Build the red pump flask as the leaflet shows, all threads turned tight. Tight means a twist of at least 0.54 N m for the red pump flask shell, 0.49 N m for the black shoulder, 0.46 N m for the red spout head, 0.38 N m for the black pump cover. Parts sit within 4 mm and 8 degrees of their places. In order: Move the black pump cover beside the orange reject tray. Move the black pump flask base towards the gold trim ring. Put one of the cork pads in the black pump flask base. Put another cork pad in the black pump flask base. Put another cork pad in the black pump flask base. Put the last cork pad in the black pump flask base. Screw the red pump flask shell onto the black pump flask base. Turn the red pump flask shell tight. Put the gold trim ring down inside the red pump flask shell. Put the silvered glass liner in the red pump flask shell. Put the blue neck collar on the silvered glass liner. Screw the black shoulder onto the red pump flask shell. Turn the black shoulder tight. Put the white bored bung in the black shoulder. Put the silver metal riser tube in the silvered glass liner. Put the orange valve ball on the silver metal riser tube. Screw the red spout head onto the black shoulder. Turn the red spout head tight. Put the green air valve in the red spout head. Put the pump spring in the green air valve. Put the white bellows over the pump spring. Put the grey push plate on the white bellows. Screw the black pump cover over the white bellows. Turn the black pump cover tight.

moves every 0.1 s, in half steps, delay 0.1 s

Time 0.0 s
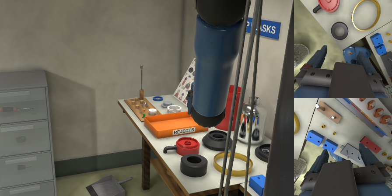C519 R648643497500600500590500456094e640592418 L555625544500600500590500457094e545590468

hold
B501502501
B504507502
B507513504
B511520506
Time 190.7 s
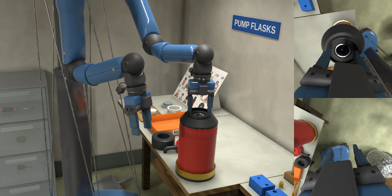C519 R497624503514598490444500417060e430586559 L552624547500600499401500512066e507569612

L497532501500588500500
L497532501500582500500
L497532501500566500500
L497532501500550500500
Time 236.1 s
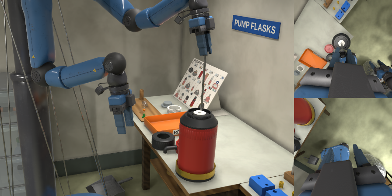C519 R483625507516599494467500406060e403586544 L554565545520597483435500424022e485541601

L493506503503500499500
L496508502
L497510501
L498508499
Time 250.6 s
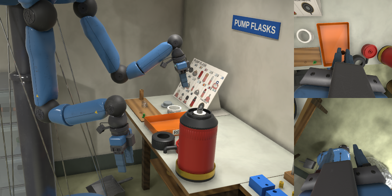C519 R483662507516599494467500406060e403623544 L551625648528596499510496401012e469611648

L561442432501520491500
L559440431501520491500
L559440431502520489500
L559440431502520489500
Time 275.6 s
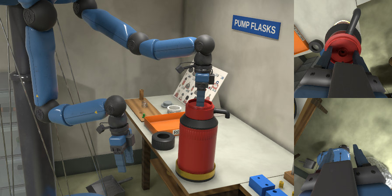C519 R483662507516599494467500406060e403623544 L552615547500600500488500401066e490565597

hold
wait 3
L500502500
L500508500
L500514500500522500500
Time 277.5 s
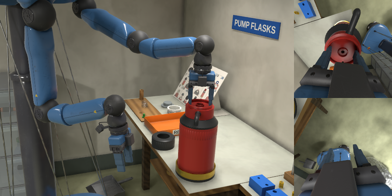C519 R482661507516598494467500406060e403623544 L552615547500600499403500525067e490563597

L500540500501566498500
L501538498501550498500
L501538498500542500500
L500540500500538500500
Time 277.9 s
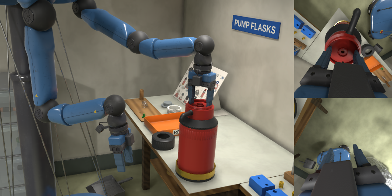C519 R482662507516598494467500406060e403623544 L552615547500600499424500565067e490563597

L500540500500534500500
L501540498500528500500
L501540498500524500500
L500540500500524500500
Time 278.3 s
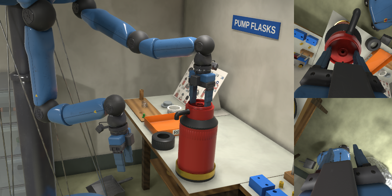C519 R482661507516598494467500406060e403623544 L552615547500600499441500580067e490563596

L500540500500526500500
L501540498500526500500
L501542498500526500500
L500542500500526500500
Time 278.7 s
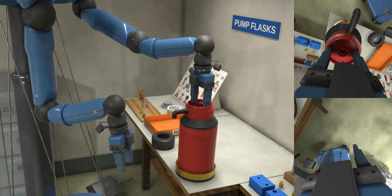C519 R482661507516598494467500406060e403623544 L552616547500600499455500589067e490563596

L500540500500520500500
L501540498500516500500
L501542498500514500500
L500542500500514500500
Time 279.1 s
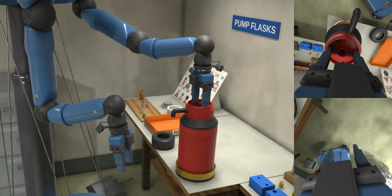C519 R482661507516598494467500406060e403623544 L552616547500600500464501593067e490564596

L500542500500514500500
L507506497500498500500
hold
L506506499500500500500
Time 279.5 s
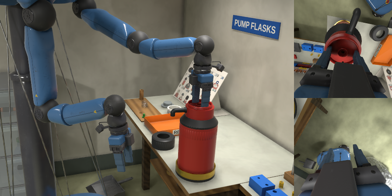C519 R482662507516599494467500406060e403623544 L552615547500600500465500594067e490564596

hold
hold
hold
hold
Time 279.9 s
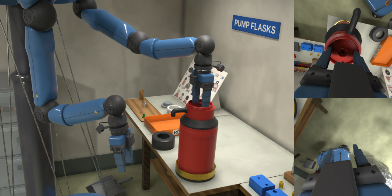C519 R482661507516598494467500406060e403623544 L552615547500600500465500594067e490564596

hold
hold
hold
hold
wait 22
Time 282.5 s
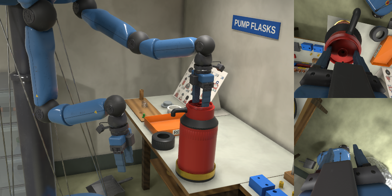C519 R482662507516599494467500406060e403623544 L552615547500600500466500594067e490564596

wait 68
L504506500500500500490
hold
hold
hold
L503498499
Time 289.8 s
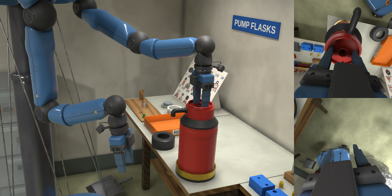C519 R483662507516599494467500406060e403623544 L552616547500600500465500594057e490564596

L503476499
L506456506500498500500
L516454531500486500500
L530468558500472500497
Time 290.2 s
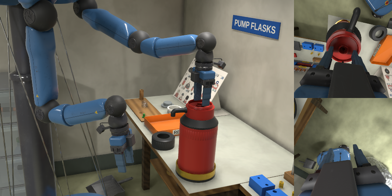C519 R483662507516599494467500406060e403623544 L554609549500600500461500592057e492563597

L542484580500464500500
L551496593500458500500
L553502596500456500496
L552500595500456500497
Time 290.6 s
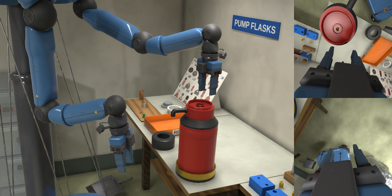C519 R483662507516599494467500406060e403623544 L565607568500600499435501576052e497566608

L551498593500458500500
L550498594500458500500
L543498597502456501500
L536500602501456498497
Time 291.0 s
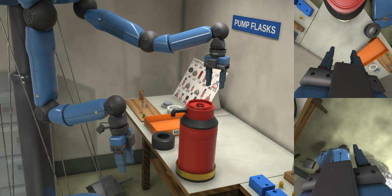C519 R483662507516599494467500406060e403623544 L574607587500600499416501555051e503565618

L526500603498458492500
L515500606495462485500
L503500605494466480500
L491500605495468478500
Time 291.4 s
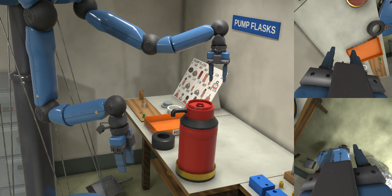C519 R483662507516599494467500406060e403623544 L579607610508600498404509526048e500577631

L486498606495468478500
L484498605495468478497
L482500604495470478500
L481504603495470478500
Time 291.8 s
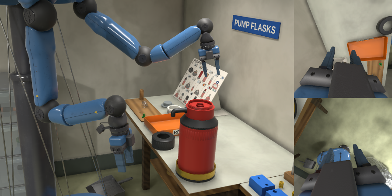C519 R483662507516599494467500406060e403623544 L576606633526597497403526502048e491592643

L471514600495466478500
L458526591496466483500
L441542576495468497500
L432554561495468509500
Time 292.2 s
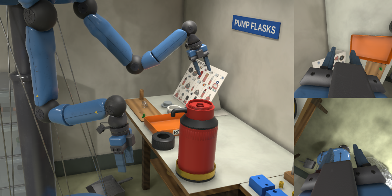C519 R483662507516599494467500406060e403623544 L566612656539592502411538475045e479604652

L426562548494470513500
L422566539494472513497
L420570535494474513500
L420568535494474513500
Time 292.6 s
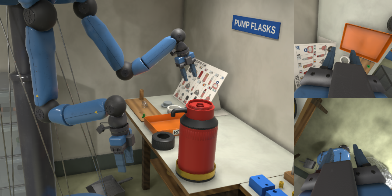C519 R483662507516599494467500406060e403623544 L551625664530595505415529456045e465613654

L420568535495472511500
L421568536495472511500
L421568533493474512500
L421568533493474512500
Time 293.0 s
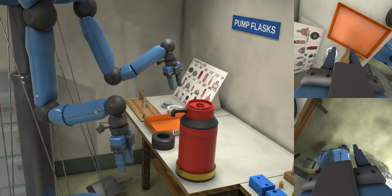C519 R483662507516599494467500406060e403623544 L532642672520598506425519436042e450619655

L420568535494472513500
L420568535495472511497
L421566533495474511500
L421566533494474513500
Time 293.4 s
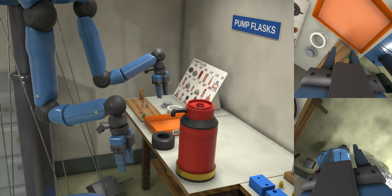C519 R483662507516599494467500406060e403623544 L516655679511599504437510423042e436622654

L422566534494474513500
L426564532495474511500
L439552526497478508500
L456536518497486505500
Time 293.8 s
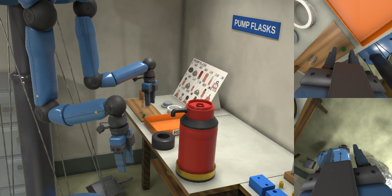C519 R483662507516599494467500406060e403623544 L498670687502600501454502411039e426623651

L479518508498494503500
L493504503
hold
hold
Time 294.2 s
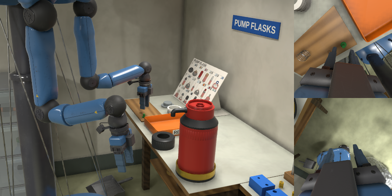C519 R483662507516599494467500406060e403623544 L495673688500600500457500410039e425623650

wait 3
L503498499
hold
L500500500
hold
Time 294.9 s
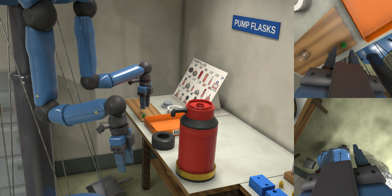C519 R483662507516599494467500406060e403623544 L496673688500600500457500410039e425623651

hold
L498510499
L496526500500498500500
L496538500
L497542498
